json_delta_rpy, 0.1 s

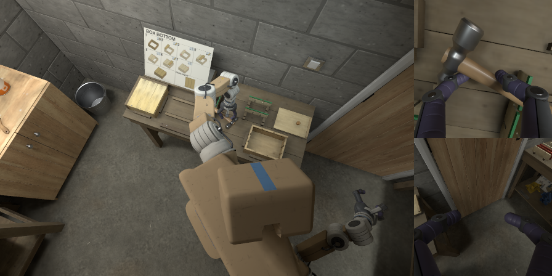R 519 -213 373, 81 12 -57, 14 -99 0, 60, tips 0 -39 138, 0 38 139. L 271 495 92, -12 -15 -98, -80 60 1, 37, tips 0 26 147, 0 -28 149. Base. Camera -94 63 1385, 15 28 -95, 87 -49 -1

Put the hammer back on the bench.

{"right": {"position": {"x": 0.0, "y": -1.0, "z": -0.1}}, "left": {"position": {"x": 5.9, "y": 4.5, "z": -0.7}, "rotation": {"roll": 0.0, "pitch": -0.1, "yaw": -2.6}, "grip": 0.25, "index": {"index_x": 0.0, "index_y": 0.5, "index_z": -1.8}}}
